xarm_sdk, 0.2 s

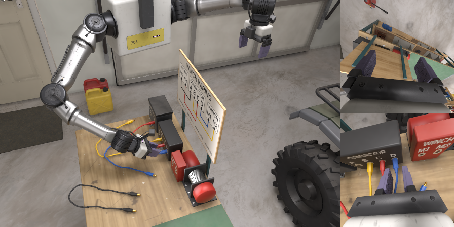R 523 -192 87, 17 77 -61, 98 -21 1, 26. L 579 225 507, 3 -3 -100, 100 5 3, 94. Base. Camera 1232 -548 1026, -63 39 -67, 51 86 1
right.set_servo_cartesian([522.5, -192.3, 86.5, 179.4, -52.2, 78.6])
right.set_gripper_position(231)
left.set_servo_cartesian([578.6, 224.7, 507.5, 178.5, 1.5, 92.6])
left.set_gripper_position(850)
base.move(0.0, 0.0, 0.0)

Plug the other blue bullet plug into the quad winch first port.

right.set_servo_cartesian([531.3, -211.8, 96.5, 179.4, -52.2, 71.1])
left.set_servo_cartesian([578.2, 224.7, 507.4, 178.5, 1.5, 92.6])
base.move(0.0, -0.1, 0.0)
